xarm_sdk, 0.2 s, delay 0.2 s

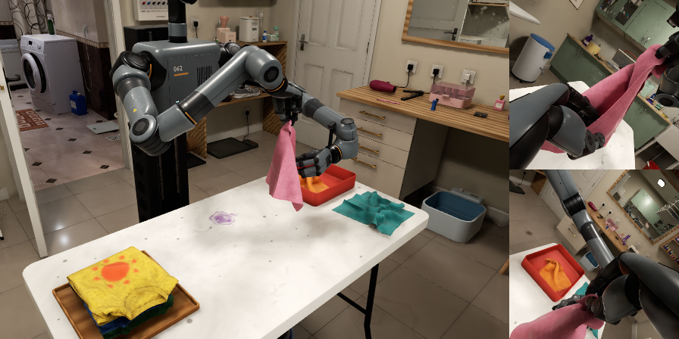R 530 26 372, 8 17 -98, -12 98 16, 0, tips 18 44 121, 24 56 124, 6 54 123, -14 43 57. L 536 60 221, -74 -63 -24, -64 76 0, 10, tips 17 -35 123, 25 -62 124, 6 -62 124, -13 -40 66. Base. Camera 1191 -862 735, -60 68 -43, 74 67 4
right.set_servo_cartesian([530.4, 25.6, 372.2, 170.8, 5.8, -173.7])
right.set_gripper_position(0)
right.move_thumb(18.1, 43.7, 121.1)
right.move_index(24.4, 56.5, 124.2)
right.move_middle(5.6, 54.3, 123.0)
right.move_ring(-13.6, 43.0, 56.7)
left.set_servo_cartesian([535.7, 60.4, 220.7, 179.6, -76.2, -139.4])
left.set_gripper_position(93)
left.move_thumb(17.2, -34.8, 122.8)
left.move_index(24.9, -61.8, 124.1)
left.move_middle(5.6, -61.8, 124.5)
left.move_ring(-13.1, -40.2, 65.8)
base.move(0.0, 0.0, 0.0)

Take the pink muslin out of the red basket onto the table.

right.set_servo_cartesian([530.3, 25.7, 372.2, 170.8, 5.8, -173.7])
right.move_thumb(19.1, 55.5, 115.8)
right.move_index(23.4, 47.3, 120.9)
right.move_middle(5.6, 49.0, 120.0)
right.move_ring(-13.5, 42.8, 56.5)
left.set_servo_cartesian([535.4, 60.9, 220.7, 179.6, -76.2, -139.5])
left.set_gripper_position(77)
left.move_thumb(17.2, -34.9, 122.8)
left.move_index(24.7, -58.9, 124.3)
left.move_middle(5.6, -58.5, 124.2)
left.move_ring(-13.1, -40.2, 67.1)
